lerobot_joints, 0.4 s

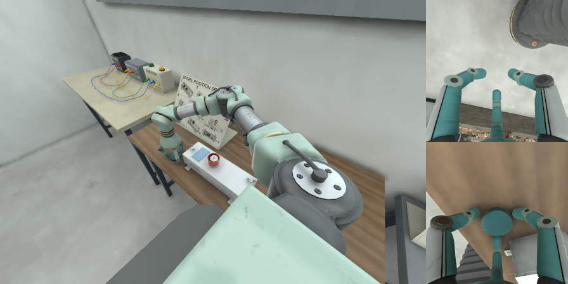R joints 83 39 -102 83 -119 86 -23, 551 -254 16, -1 0 -100, -73 -69 0, 67, tips 0 -43 146, 34 20 146, -36 21 146. L joints 122 75 -124 137 -117 98 -98, 322 341 159, 0 0 -100, -61 -79 0, 45, tips 0 31 147, 26 -15 147, -26 -16 146. Torso joints 410. Base. Head -46 46. Camera 82 -57 597, 48 -50 -72, -72 -70 0
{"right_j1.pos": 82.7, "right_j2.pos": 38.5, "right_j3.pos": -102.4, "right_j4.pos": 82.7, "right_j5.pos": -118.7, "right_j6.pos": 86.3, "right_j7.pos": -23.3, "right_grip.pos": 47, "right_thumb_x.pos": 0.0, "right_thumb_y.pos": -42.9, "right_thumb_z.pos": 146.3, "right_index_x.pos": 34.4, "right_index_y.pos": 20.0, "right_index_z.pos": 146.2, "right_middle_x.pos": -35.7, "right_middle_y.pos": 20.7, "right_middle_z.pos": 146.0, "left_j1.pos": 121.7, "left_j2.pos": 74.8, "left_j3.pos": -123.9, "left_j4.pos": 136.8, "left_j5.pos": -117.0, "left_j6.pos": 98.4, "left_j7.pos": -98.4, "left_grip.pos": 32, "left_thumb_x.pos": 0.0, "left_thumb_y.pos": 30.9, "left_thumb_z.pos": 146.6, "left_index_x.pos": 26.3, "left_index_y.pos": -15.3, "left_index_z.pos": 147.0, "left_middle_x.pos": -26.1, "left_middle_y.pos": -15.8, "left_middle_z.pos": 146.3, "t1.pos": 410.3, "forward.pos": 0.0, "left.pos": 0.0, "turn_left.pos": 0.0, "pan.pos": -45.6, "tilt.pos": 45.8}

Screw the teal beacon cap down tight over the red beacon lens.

{"right_j1.pos": 82.6, "right_j2.pos": 38.5, "right_j3.pos": -102.4, "right_j4.pos": 82.6, "right_j5.pos": -118.7, "right_j6.pos": 86.1, "right_j7.pos": -23.3, "right_grip.pos": 50, "right_thumb_x.pos": 0.0, "right_thumb_y.pos": -43.1, "right_thumb_z.pos": 146.2, "right_index_x.pos": 37.5, "right_index_y.pos": 21.5, "right_index_z.pos": 146.2, "right_middle_x.pos": -37.5, "right_middle_y.pos": 21.7, "right_middle_z.pos": 146.4, "left_j1.pos": 121.7, "left_j2.pos": 74.8, "left_j3.pos": -123.9, "left_j4.pos": 136.8, "left_j5.pos": -117.0, "left_j6.pos": 98.4, "left_j7.pos": -98.4, "left_grip.pos": 32, "left_thumb_x.pos": 0.0, "left_thumb_y.pos": 30.8, "left_thumb_z.pos": 146.6, "left_index_x.pos": 26.4, "left_index_y.pos": -15.3, "left_index_z.pos": 146.9, "left_middle_x.pos": -26.4, "left_middle_y.pos": -15.9, "left_middle_z.pos": 146.4, "t1.pos": 410.3, "forward.pos": -0.2, "left.pos": -0.1, "turn_left.pos": 0.0, "pan.pos": -45.6, "tilt.pos": 45.8}
